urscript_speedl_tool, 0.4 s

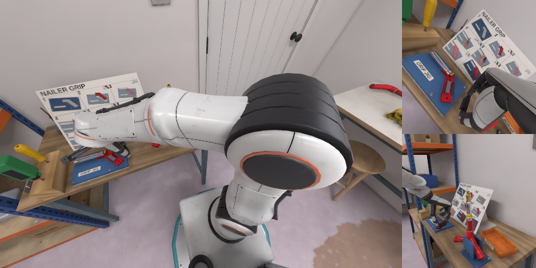R -345 534 338, 9 99 4, -60 2 80, 31, tips 21 30 177, 21 102 178, 9 64 89, -14 60 80, -31 60 72. Base. Camera 615, 0 78 62, 100 0 0

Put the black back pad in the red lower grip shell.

speedl(in_tool([0.070, 0.055, -0.033, 0.07, -0.20, -0.65]), a=5)
rq_move(224)
set_thumb([0.000, 0.000, 0.000])
set_index([0.000, 0.000, 0.000])
set_middle([0.000, 0.000, 0.000])
set_ring([0.000, 0.000, 0.000])
set_little([0.000, 0.000, 0.000])
set_base([0.000, 0.000, 0.000])
